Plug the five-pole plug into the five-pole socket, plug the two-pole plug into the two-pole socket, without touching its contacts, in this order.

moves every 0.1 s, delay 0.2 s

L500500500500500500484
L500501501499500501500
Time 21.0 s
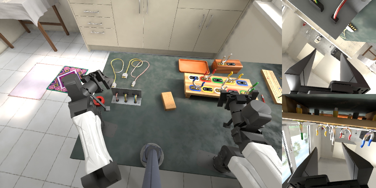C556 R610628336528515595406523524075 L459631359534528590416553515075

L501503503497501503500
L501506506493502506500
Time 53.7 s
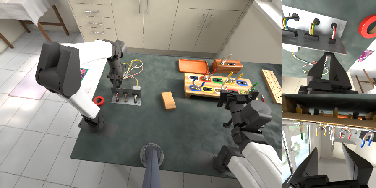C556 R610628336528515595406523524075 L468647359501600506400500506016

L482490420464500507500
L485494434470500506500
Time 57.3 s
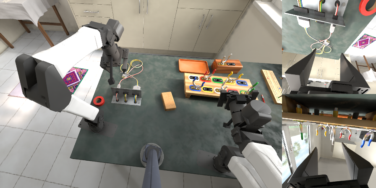C556 R610628336528515595406523524075 L470624367505594534400502508075

hold
hold
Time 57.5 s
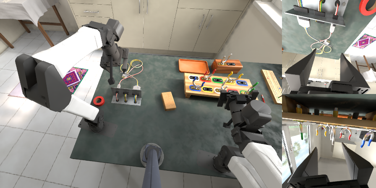C556 R610628336528515595406523524075 L470624367505594534400502508075

hold
hold
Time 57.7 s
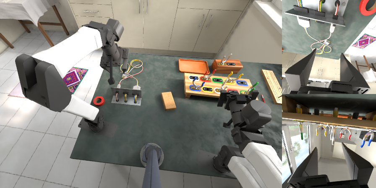C556 R610628336528515595406523524075 L470624367505594534400502508075

hold
hold
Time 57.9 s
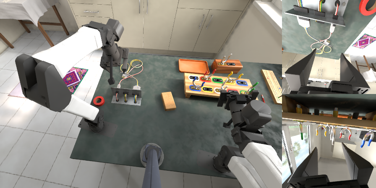C556 R610628336528515595406523524075 L470624367505594534400502508075

hold
hold
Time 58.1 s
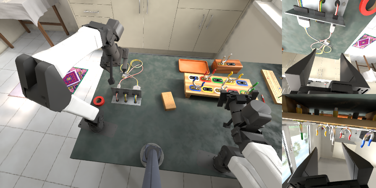C556 R610628336528515595406523524075 L470624367505594534400502508075

done
